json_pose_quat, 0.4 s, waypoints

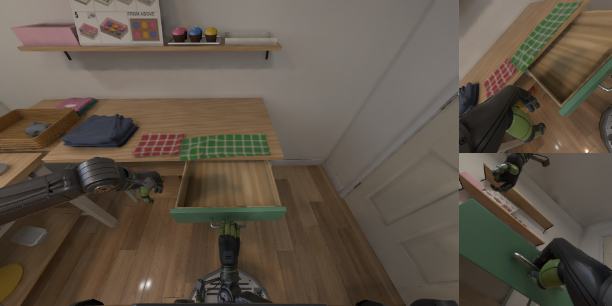R 330 20 775, 95 1 -30, 30 3 95, 0, tips 15 36 125, 20 53 126, 4 49 123, -13 51 122, -28 55 110. L 370 266 938, -17 3 -98, -97 17 17, 32, tips 15 -24 125, 21 -71 126, 4 -71 125, -9 -33 67, -20 -34 63. Base. Head 0 46. Camera 101 3 1430, 70 0 -72, 0 -100 0
{"right": {"position": [0.330, 0.020, 0.775], "rotation": [0.423, 0.559, 0.582, 0.413], "gripper": 0.000, "thumb": [0.015, 0.036, 0.125], "index": [0.020, 0.053, 0.126], "middle": [0.004, 0.049, 0.123], "ring": [-0.013, 0.051, 0.122], "little": [-0.028, 0.055, 0.110]}, "left": {"position": [0.370, 0.266, 0.938], "rotation": [0.056, 0.642, -0.761, -0.067], "gripper": 0.032, "thumb": [0.015, -0.024, 0.125], "index": [0.021, -0.071, 0.126], "middle": [0.004, -0.071, 0.125], "ring": [-0.009, -0.033, 0.067], "little": [-0.020, -0.034, 0.063]}, "base": [0.000, 0.000, 0.000], "head": [0.001, 0.799]}

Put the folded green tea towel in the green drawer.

{"right": {"position": [0.331, 0.020, 0.775], "rotation": [0.423, 0.559, 0.581, 0.413], "gripper": 0.030, "thumb": [0.015, 0.024, 0.124], "index": [0.021, 0.070, 0.125], "middle": [0.004, 0.069, 0.125], "ring": [-0.013, 0.070, 0.121], "little": [-0.027, 0.071, 0.109]}, "left": {"position": [0.371, 0.266, 0.938], "rotation": [0.051, 0.643, -0.761, -0.069], "thumb": [0.015, -0.025, 0.125], "index": [0.021, -0.072, 0.126], "middle": [0.004, -0.071, 0.126], "ring": [-0.010, -0.033, 0.067], "little": [-0.018, -0.034, 0.062]}, "base": [0.001, 0.000, 0.000], "head": [0.012, 0.799]}
